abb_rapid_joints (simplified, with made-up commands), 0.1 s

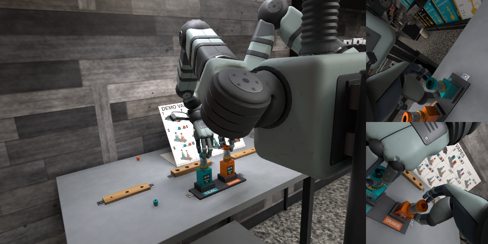R joints 140 -12 45 131 48 15 49, 403 -49 142, 0 1 -100, 99 -16 0, 40, tips 13 13 104, 20 66 106, 5 66 105, -8 34 55. L joints 126 -17 9 85 -29 -75 -145, 406 62 142, -1 1 -100, 99 -16 -1, 40, tips 13 -13 104, 20 -65 105, 5 -66 105, -8 -33 55. Torso joints 806. Base. Camera -240 497 451, 85 -48 -24, -50 -86 -7
T_ROB_R: MoveAbsJ [139.6,-12.2,45.0,131.5,47.7,15.1,49.0], v10, fine, tool0;
T_ROB_R: g_MoveTo 40.0;
T_ROB_R: Set_thumb [12.7,13.2,104.4];
T_ROB_R: Set_index [19.9,66.0,105.8];
T_ROB_R: Set_middle [5.0,65.6,105.3];
T_ROB_R: Set_ring [-8.1,34.0,55.1];
T_ROB_L: MoveAbsJ [126.2,-16.6,9.4,85.0,-28.7,-75.1,-145.2], v10, fine, tool0;
T_ROB_L: g_MoveTo 40.4;
T_ROB_L: Set_thumb [12.7,-12.7,104.0];
T_ROB_L: Set_index [20.1,-65.5,105.1];
T_ROB_L: Set_middle [5.1,-66.0,105.4];
T_ROB_L: Set_ring [-8.4,-33.5,55.0];
Set_torso [805.9];
Set_base [0.0,0.0,0.0];

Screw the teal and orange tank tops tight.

T_ROB_R: MoveAbsJ [139.4,-10.8,44.2,132.1,46.0,17.4,44.6], v60, fine, tool0;
T_ROB_R: g_MoveTo 40.6;
T_ROB_R: Set_thumb [12.8,13.1,104.4];
T_ROB_R: Set_index [19.9,65.9,105.8];
T_ROB_R: Set_middle [4.9,66.4,105.2];
T_ROB_R: Set_ring [-8.2,33.9,54.7];
T_ROB_L: MoveAbsJ [125.7,-14.7,10.3,85.2,-27.8,-74.6,-142.9], v80, fine, tool0;
T_ROB_L: g_MoveTo 40.9;
T_ROB_L: Set_thumb [12.0,-12.9,103.9];
T_ROB_L: Set_index [20.1,-65.3,105.1];
T_ROB_L: Set_middle [5.1,-66.1,105.4];
Set_base [0.1,0.0,0.0];
